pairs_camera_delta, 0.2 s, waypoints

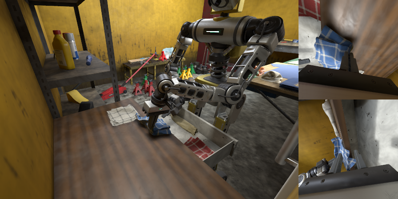R 81 78 816, -75 51 -42, 21 79 58, 36. L 9 114 644, -23 84 49, -84 9 -54, 4. Base. Camera 1269, -2 -89 -46

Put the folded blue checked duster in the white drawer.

R: position x=-7 y=+6 z=-4 | L: position x=+0 y=+0 z=+0 grip=-4 | base forward=+0 left=+0 turn_left=+0.0
